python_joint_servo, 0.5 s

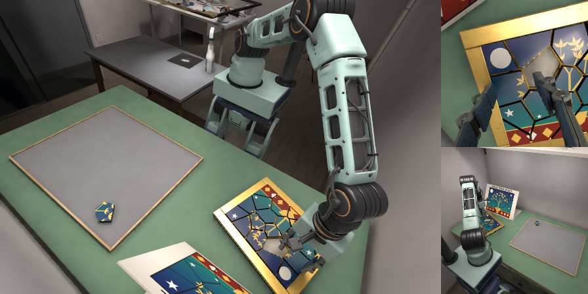R joints -46 58 1 72 -1 49 61, 458 441 59, 1 0 -100, -25 -97 0, 61. Torso joints 405. Base. Camera 754 327 628, -62 -33 -71, -56 82 11
arm.servo_j([-0.795, 1.016, 0.012, 1.261, -0.016, 0.859, 1.066])
arm.gripper.move(0.061)
torso.move(0.405)
base.move(0.000, 0.000, 0.000)

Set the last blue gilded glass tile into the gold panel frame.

arm.servo_j([-0.565, 0.901, 0.107, 1.473, -0.129, 0.774, 0.556])
arm.gripper.move(0.066)
